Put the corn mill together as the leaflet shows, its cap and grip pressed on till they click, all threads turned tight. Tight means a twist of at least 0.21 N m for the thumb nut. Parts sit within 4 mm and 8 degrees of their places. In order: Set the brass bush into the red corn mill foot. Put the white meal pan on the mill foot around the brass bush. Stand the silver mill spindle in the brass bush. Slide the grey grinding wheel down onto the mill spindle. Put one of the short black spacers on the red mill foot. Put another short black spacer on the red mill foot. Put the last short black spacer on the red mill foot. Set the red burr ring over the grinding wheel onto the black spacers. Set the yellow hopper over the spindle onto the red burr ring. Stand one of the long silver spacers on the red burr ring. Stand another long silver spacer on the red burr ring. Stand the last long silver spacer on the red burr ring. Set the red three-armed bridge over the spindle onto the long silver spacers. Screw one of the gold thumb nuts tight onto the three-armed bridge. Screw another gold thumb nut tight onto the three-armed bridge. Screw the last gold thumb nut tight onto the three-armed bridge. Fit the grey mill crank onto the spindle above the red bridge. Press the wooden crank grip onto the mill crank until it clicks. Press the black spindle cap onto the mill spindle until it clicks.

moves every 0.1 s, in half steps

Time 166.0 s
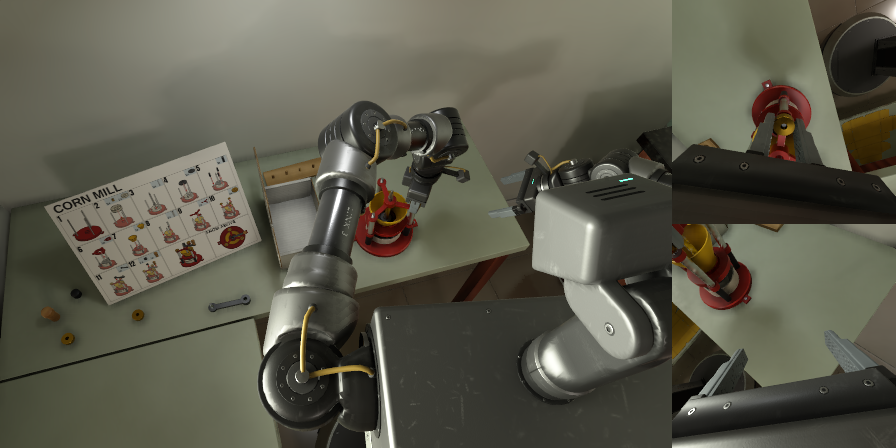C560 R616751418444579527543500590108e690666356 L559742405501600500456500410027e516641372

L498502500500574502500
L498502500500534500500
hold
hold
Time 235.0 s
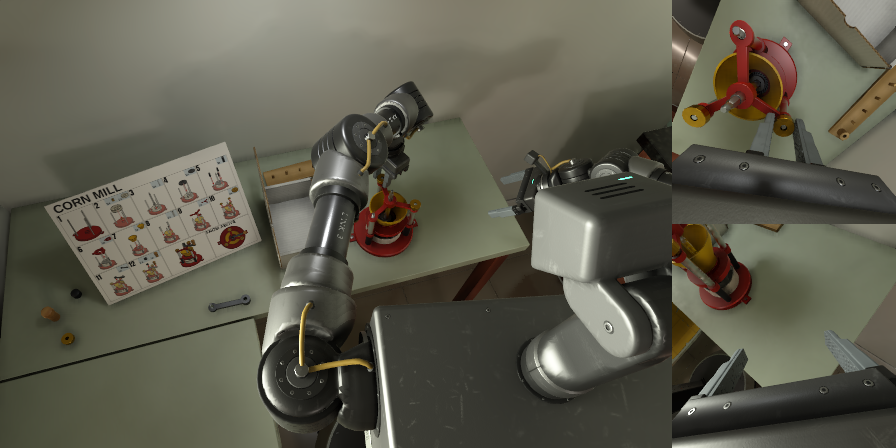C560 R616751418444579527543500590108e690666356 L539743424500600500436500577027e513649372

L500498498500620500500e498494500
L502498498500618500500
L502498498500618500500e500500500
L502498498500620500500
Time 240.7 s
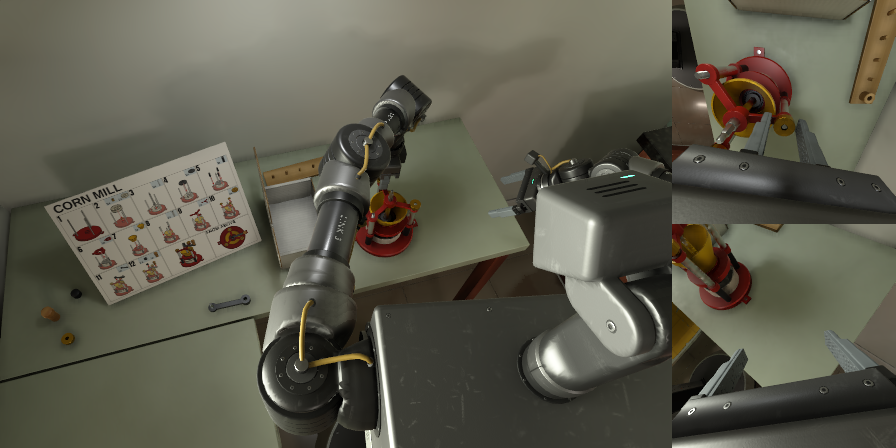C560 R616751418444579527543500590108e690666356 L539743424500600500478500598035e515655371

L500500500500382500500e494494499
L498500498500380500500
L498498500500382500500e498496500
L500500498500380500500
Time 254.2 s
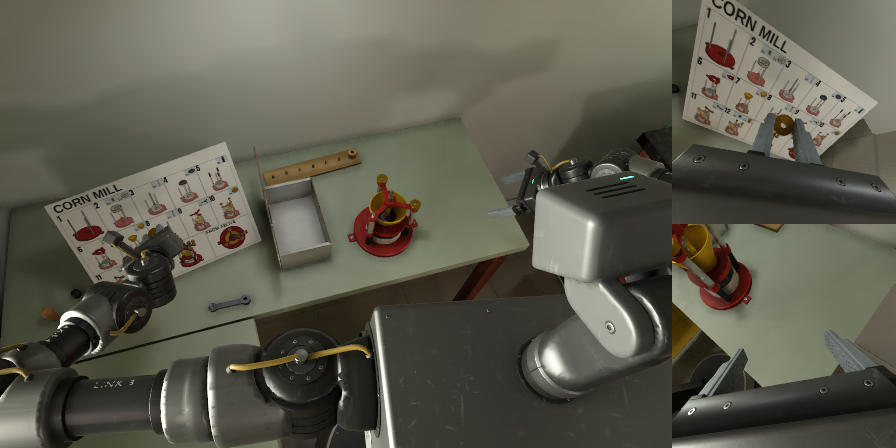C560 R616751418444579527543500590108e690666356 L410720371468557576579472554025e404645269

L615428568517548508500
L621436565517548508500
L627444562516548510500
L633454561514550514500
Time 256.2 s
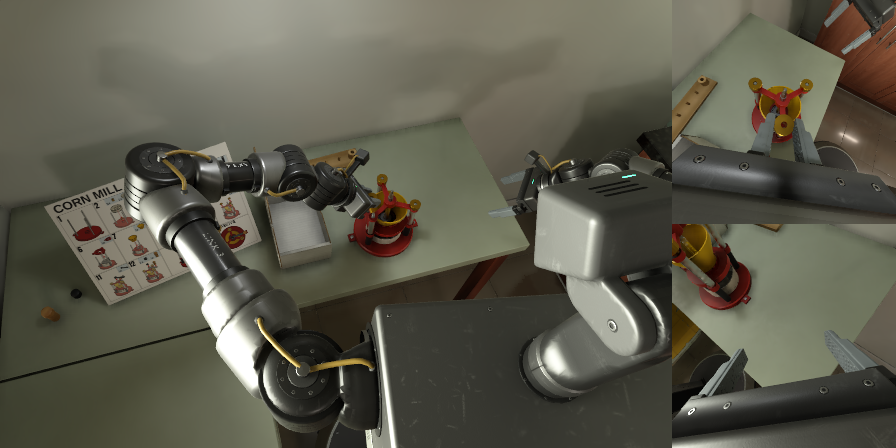C560 R617751418444579527543500590108e690666356 L531725399555574537554502416025e439647353

L519572491493508505500
L505544495
L502518498
hold
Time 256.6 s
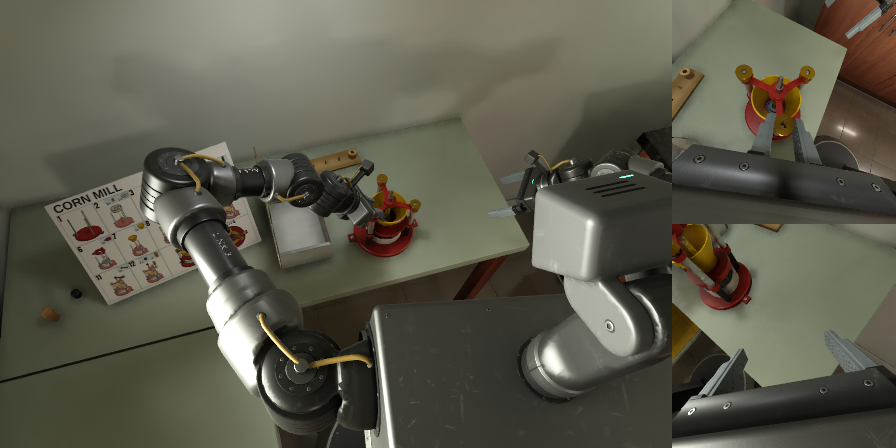C560 R616751418444579527543500590108e690666356 L534735398555577533551500414025e443652355

hold
hold
hold
hold
L500508500
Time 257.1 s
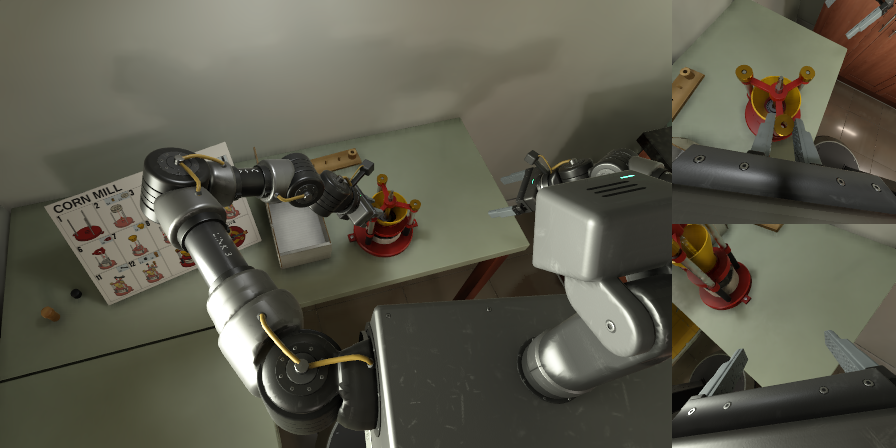C560 R616751418444579527543500590108e690666356 L534735398555577533551500414025e443652355

L500518500
L500518498
L500510500
L500504500
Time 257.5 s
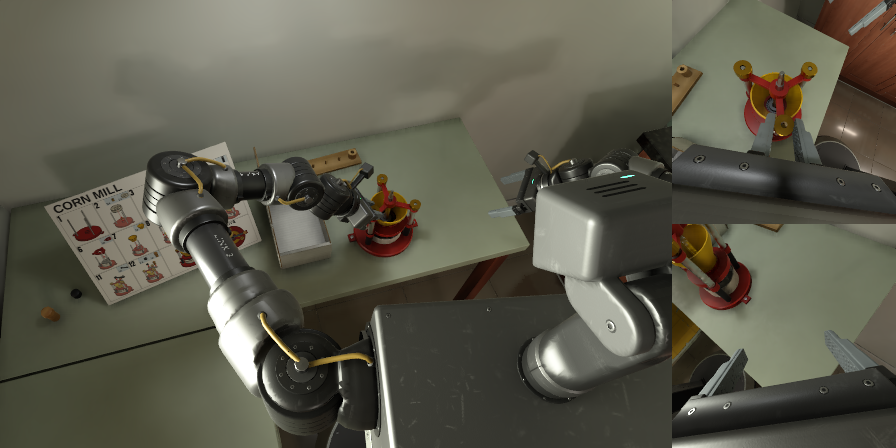C560 R616751418444579527543500590108e690666356 L534738398555577533551500414025e443655355

L500506500e505498503
L500512498
L500516500
L500514500498500500500
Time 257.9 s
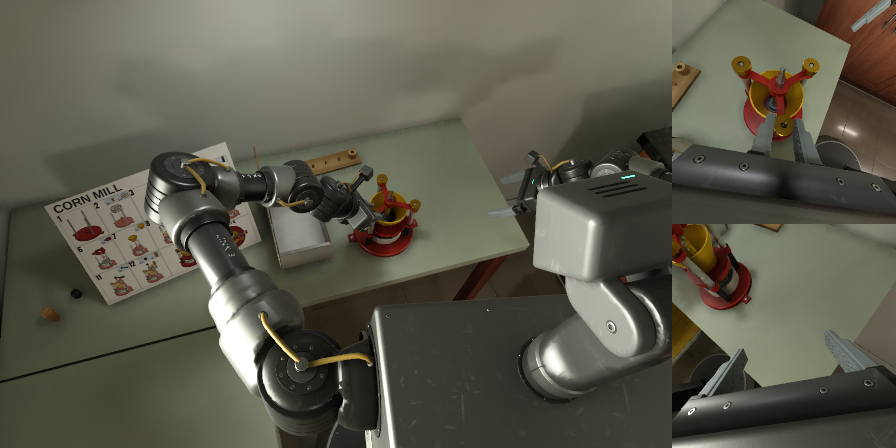C560 R616751418444579527543500590108e690666356 L534740398555577533551500414025e444655356

hold
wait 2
L500502500500500500510
hold
hold
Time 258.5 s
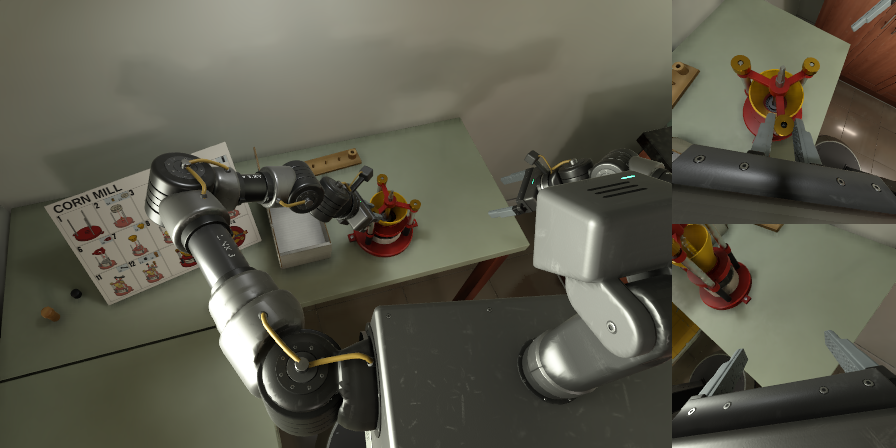C560 R616751418444579527543500590108e690666356 L534740398555577532551500414025e444656356

hold
hold
hold
L500498500499500504500
L500498500495500509500
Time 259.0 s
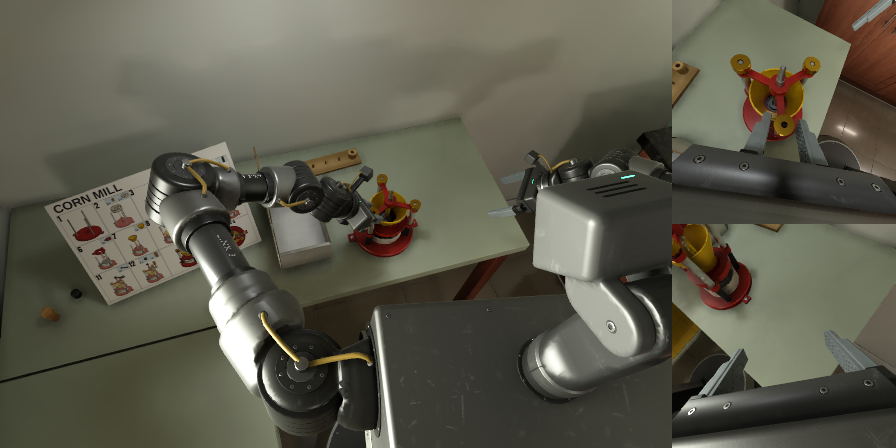C560 R616751418444579527543500590108e690666356 L534740398555577532551500414035e444656356

L500500500490500516500
L500500500487500520500
L500500500486500526500
L498500498482500531500
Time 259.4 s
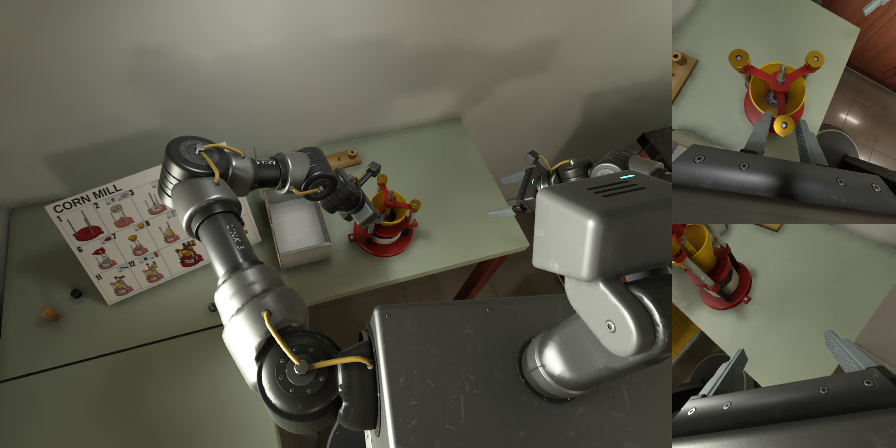C560 R616751418444579527543500590108e690666356 L534740398545586526551500414035e451650361

L498502498479500536500
L498500498477500538500
L498500498477500538500
L498500498477500538500
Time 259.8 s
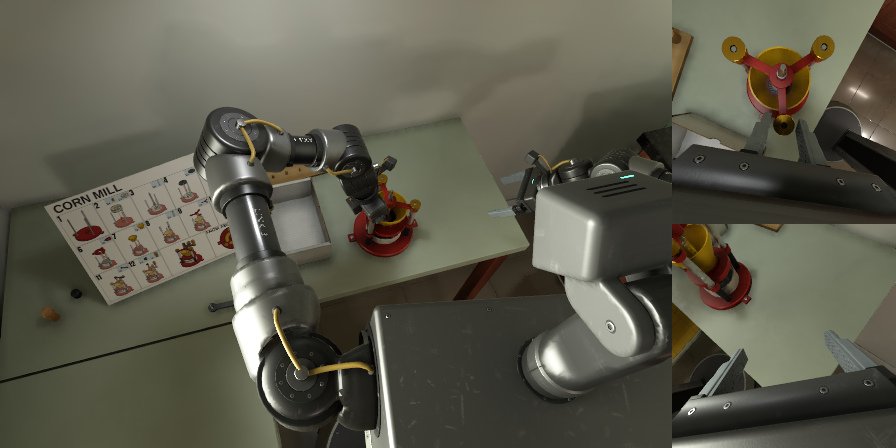C560 R616751418444579527543500590108e690666356 L533741398523596513551500414035e468642369

L498500498479500534500
L500496498484500529500
L498500498489500520500
L498506498492500515500
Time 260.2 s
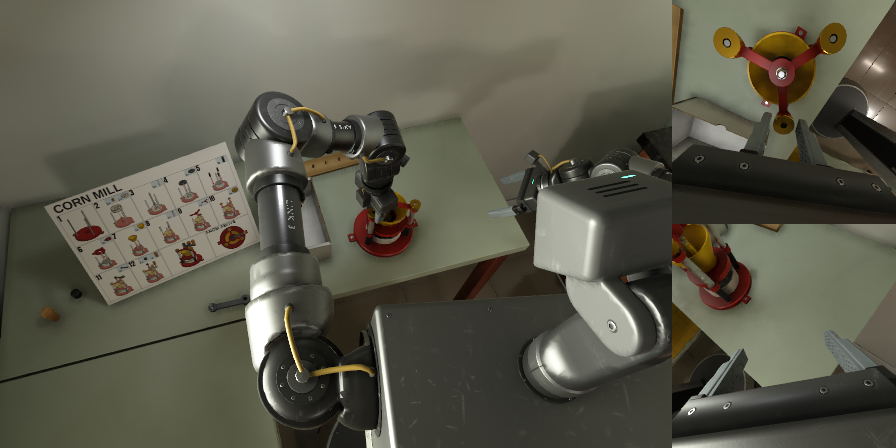C560 R617751418444579527543500590108e690666356 L533740397504600502551500414035e483639372

L498508498495500509500
hold
hold
hold
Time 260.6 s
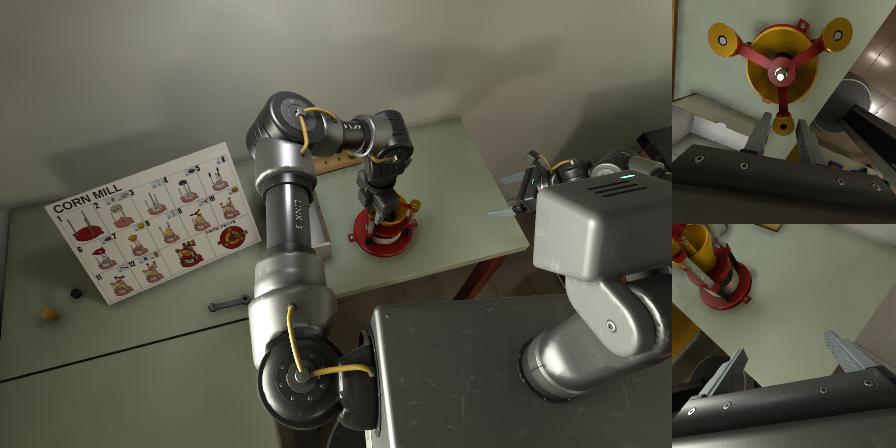C560 R616751418444579527543500590108e690666356 L533741397500600500551500414035e487639373

L500502500500456500500
L500502500500412500500
L500502500500382500500e490526500
L498500500500380500500
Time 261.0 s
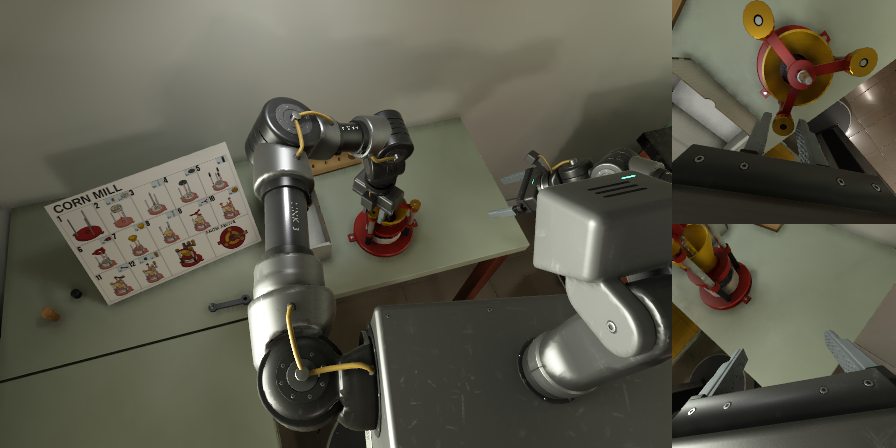C560 R616751418444579527543500590108e690666356 L533742397500600500584500445035e485643373

L500500500500380500500
L500498500500378500500
L500500500500378500500
L500500498500380500500e500506500
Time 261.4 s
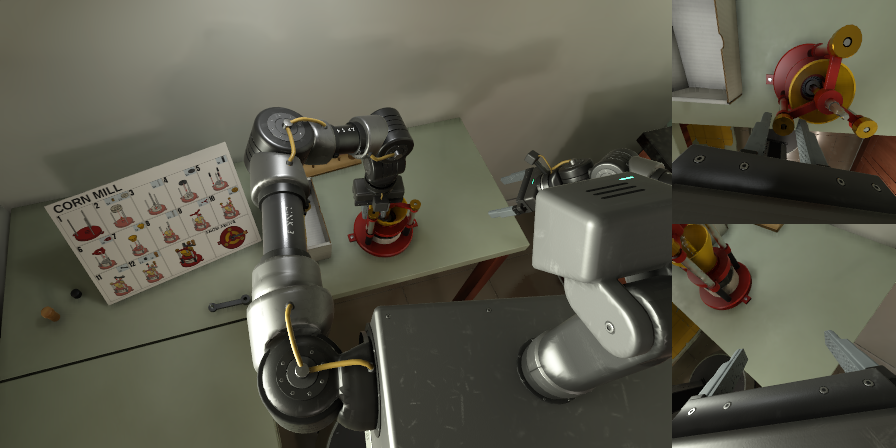C560 R616751418444579527543500590108e690666356 L533742397500600500598500522035e483648372

L500500500500380500500
L500498500500380500500e504488501
L500502498500378500500
L500498500500380500500e502496502
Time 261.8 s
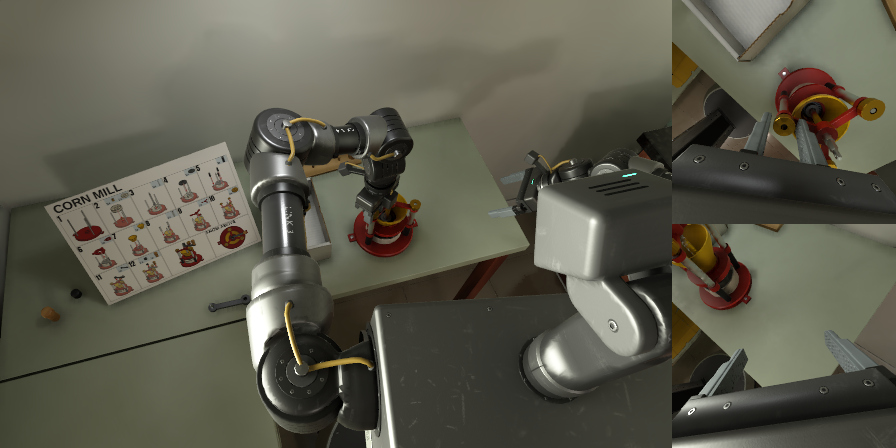C560 R616751418444579527543500590108e690666356 L533742397500600500553500585035e484648372

L500500500500380500500e500506500
L498500500500380500500e502496502
L500500498500378500500e500500500
L500498500500378500500
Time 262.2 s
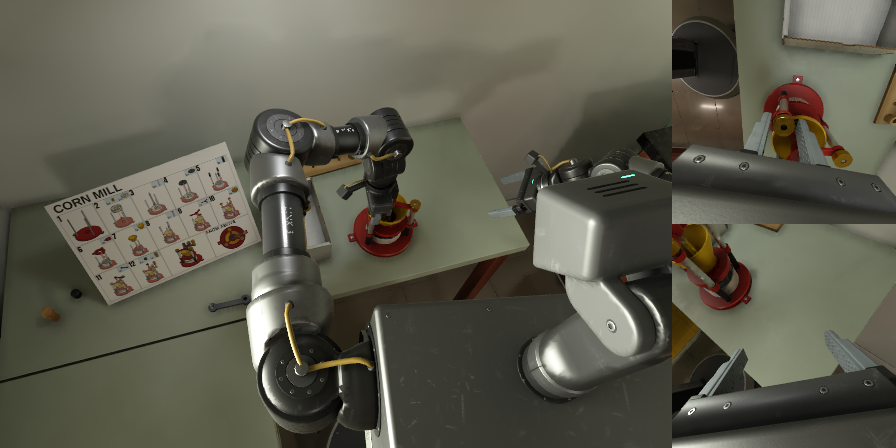C560 R616751418444579527543500590108e690666356 L533742397500600500477500597035e484648372

L502498500500378500500e502500500
L500500500500380500500e500502500
L500500500500382500500e502496502
L498502498500388500500
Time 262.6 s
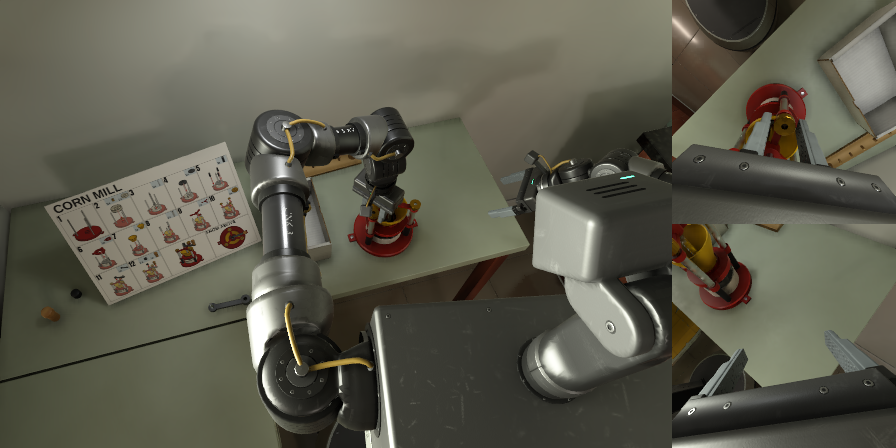C560 R616751418444579527543500590108e690666356 L533742397500600500414500552035e484649372

L498498500500422500500e500502500
hold
hold
hold
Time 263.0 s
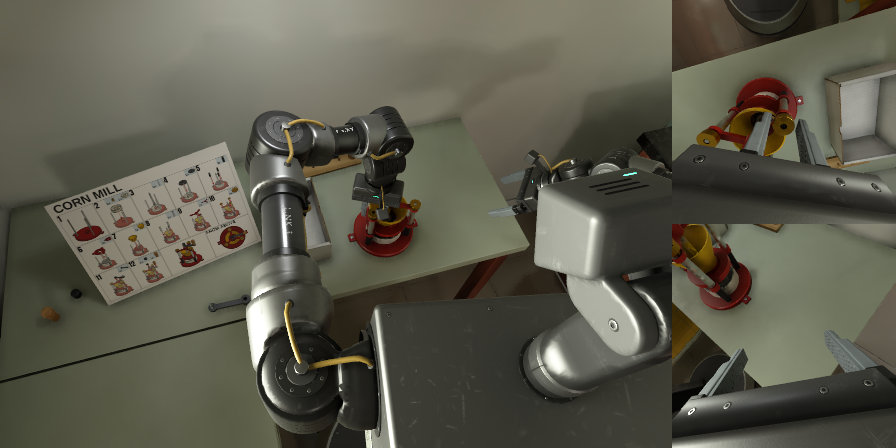C560 R616751418444579527543500590108e690665356 L533742397500600500402500520035e483649372

hold
L502500500500500500481
L500500500
hold
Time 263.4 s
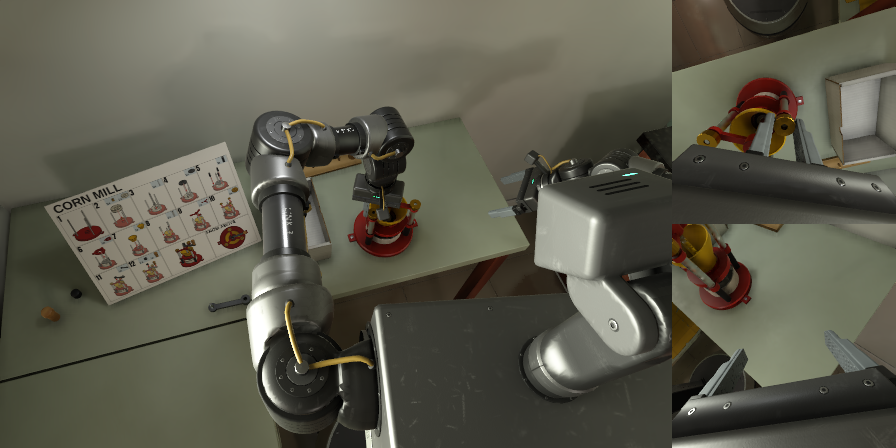C560 R616751418444579527543500590108e690665356 L533742397500600500402500520026e484649372

hold
hold
hold
L500498500500524500500
L500498500500566500500
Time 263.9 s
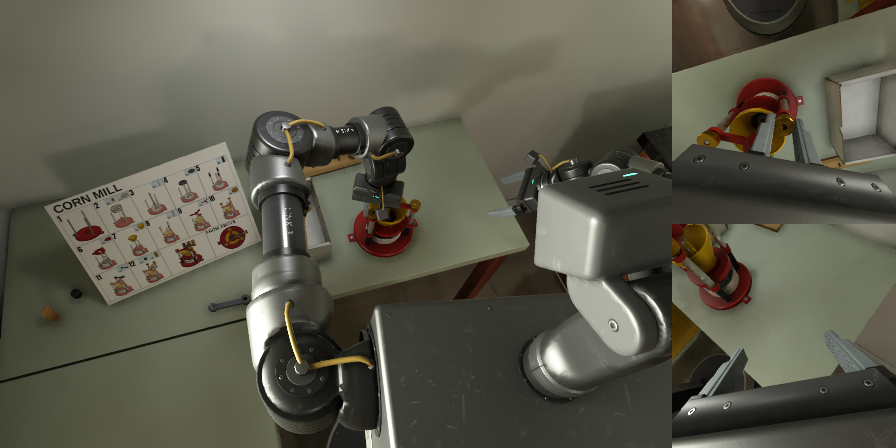C560 R616751418444579527543500590108e690665356 L533742397500600500403500524025e484649372

L500498500500604500500
L502498500500622500500e510470502
L500498500500624500500
L500498500500624500500
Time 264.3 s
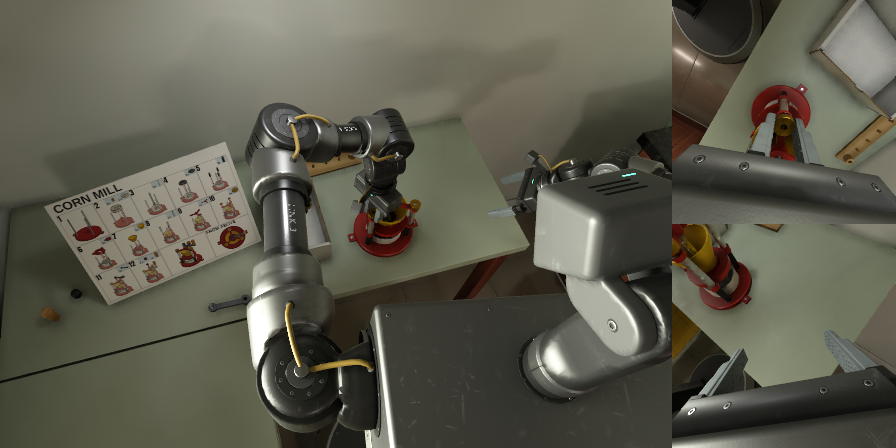C560 R616751418444579527543500590108e690665356 L533742397500600500444500583025e485644373

L500498500500624500500e510468502
L500498500500624500500
L500498500500626500500
L500498500500622500500e516468500
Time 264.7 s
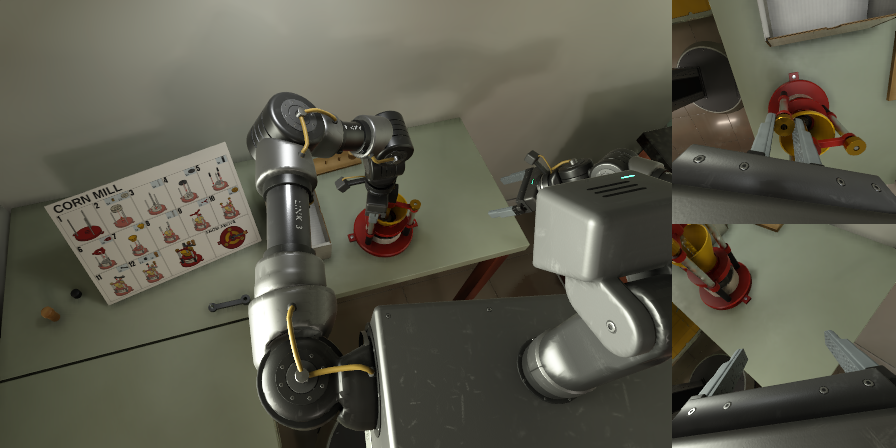C560 R616751418444579527543500590108e690666356 L533742397500600500522500598025e487639373

L500498500500622500500
L500498500500624500500e514478500
L500498500500624500500
L500498500500624500500e506496501
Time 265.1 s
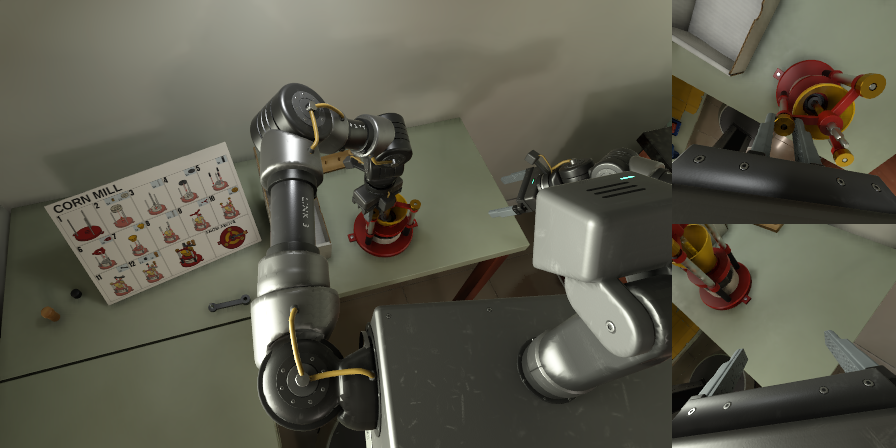C560 R617750418444579527543500590108e690666356 L533742397500600500586500551025e490634373

L500498500500624500500e500500500
L500498500500624500500e500506500
L500498500500624502500e500504500
L500498500500622502500
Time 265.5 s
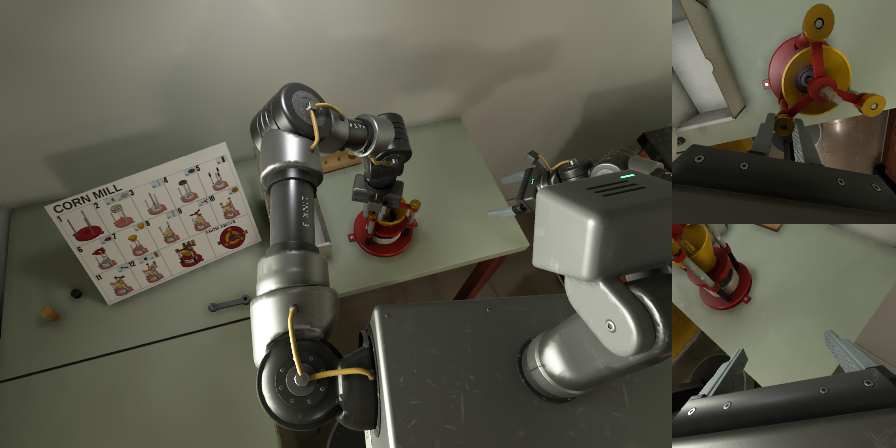C560 R616751418444579527543500590108e690666356 L533742397500600500596500472025e490635373

L500498500500622502500e500498500
L500498500500622502500e500498500
L500498500500624500500e500500500
L500498500500624500500e500498500
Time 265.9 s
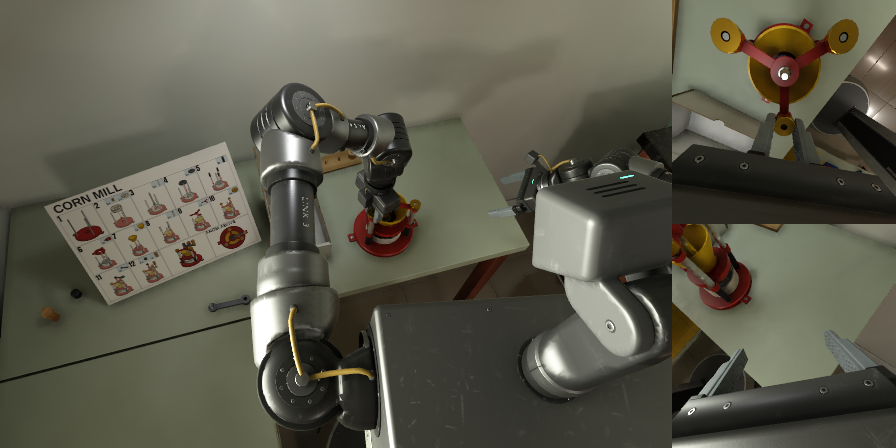C560 R616751418444579527543500590108e690666356 L533742397500600500546500411025e490634373

L502498500500624500500e502496500
L502498500500624500500e498504500
L502498500500626500500e500498500
L502498500500624500500e500496500
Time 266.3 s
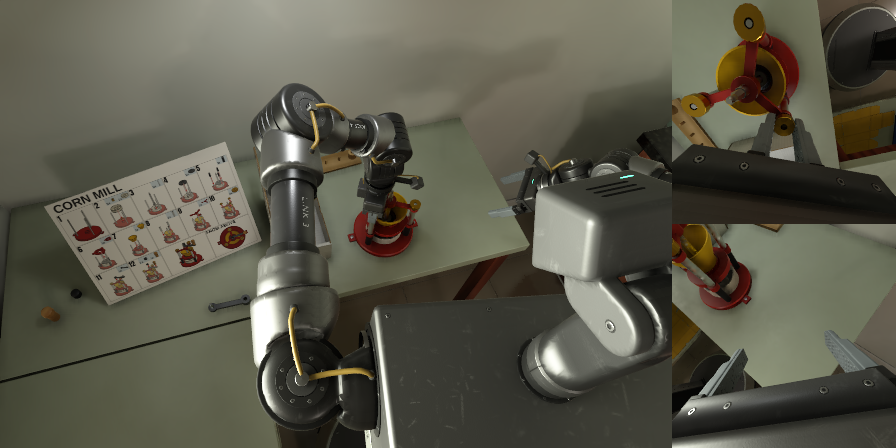C560 R616751418444579527543500590108e690666356 L533742397500600499466500406025e490635373

L500498500502598500500
L500498500500556500500
L500498500500520500500
hold
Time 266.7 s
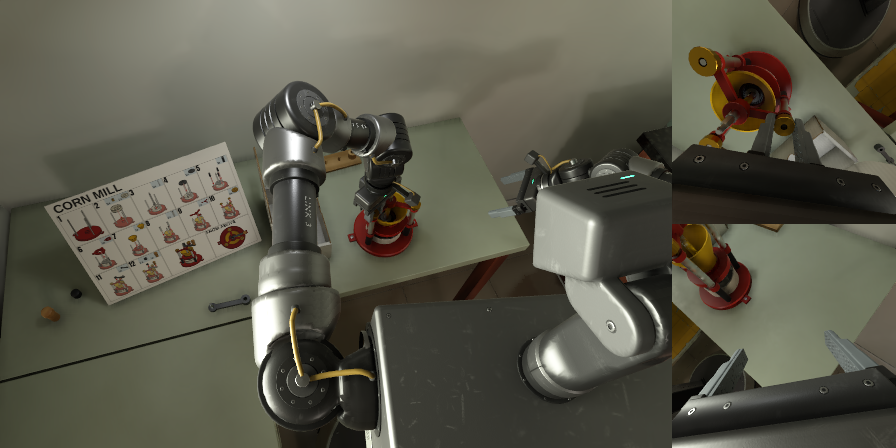C560 R616751418444579527543500590108e690666356 L533742397500600499429500430025e491634373

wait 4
L502496500
hold
hold
L502496500502500500510
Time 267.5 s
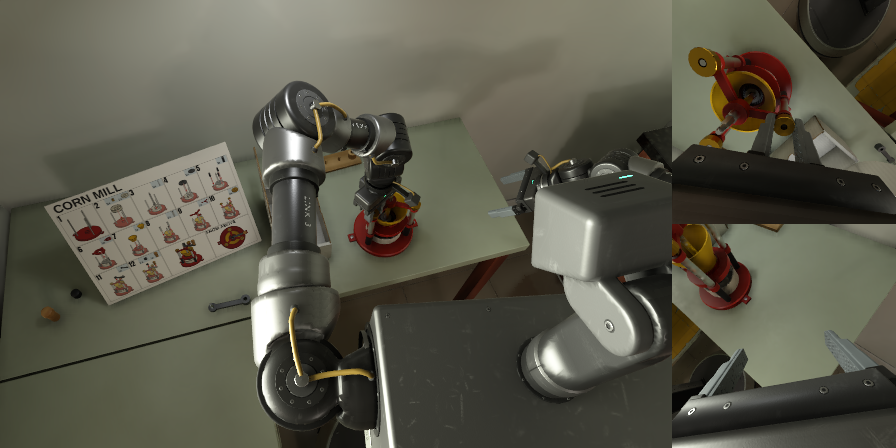C560 R616751418444579527543500590108e690666356 L533742397500600499429500430025e491634373

hold
hold
hold
hold
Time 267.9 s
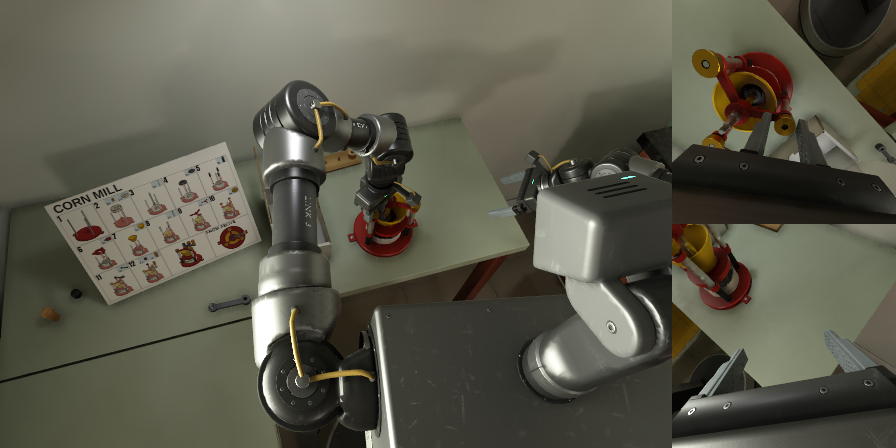C560 R617751418444579527543500590108e690666356 L533741397500600500429500430035e491633373

hold
L498502498500476500500
L498500498500432500500
L500500498500396500500
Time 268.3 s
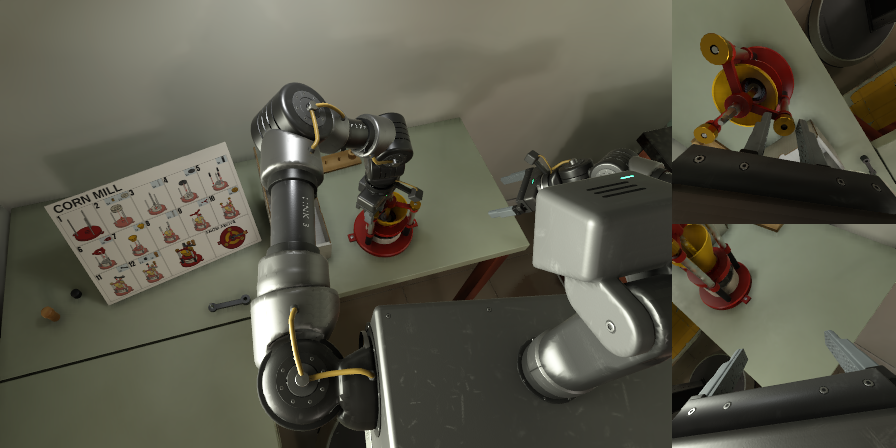C560 R616751418444579527543500590108e690666356 L533742397500600500449500414035e490634373

L500500500500380500500
L500500500500378500500
L500500500500378500500
L500500500500380500500
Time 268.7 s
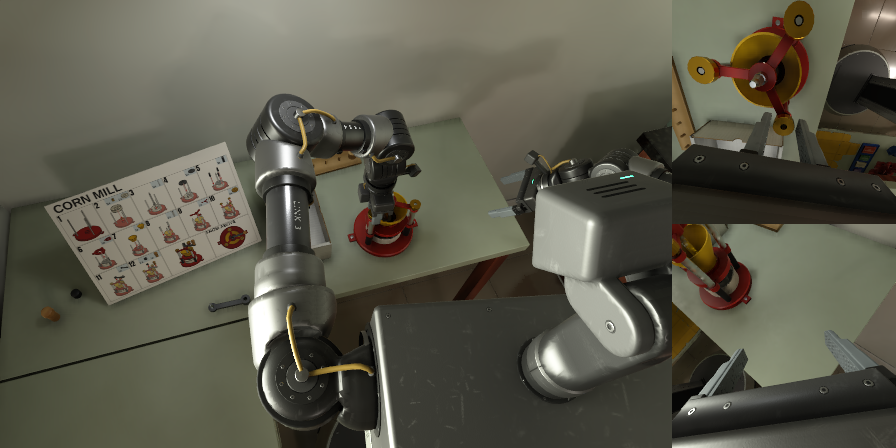C560 R616751418444579527543500590108e690666356 L533742397500600500527500404035e487640373

L500500498500378500500
L498500500500378500500
L500500498500378500500
L498500500500378500500
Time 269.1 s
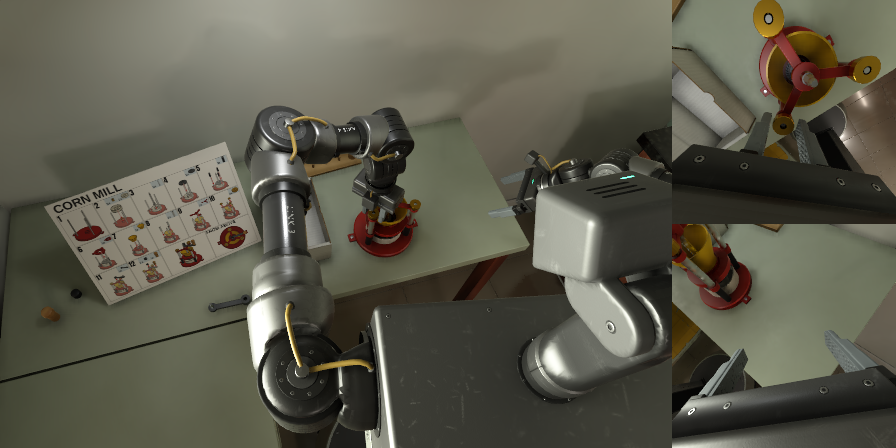C560 R616751418444579527543500590108e690666356 L533742397500600500588500453035e484647373

L500500500502378500500e496512499
L500500500502378500500e498506500
L502500500500378500500e502496500
L500500498500380500500e500502500
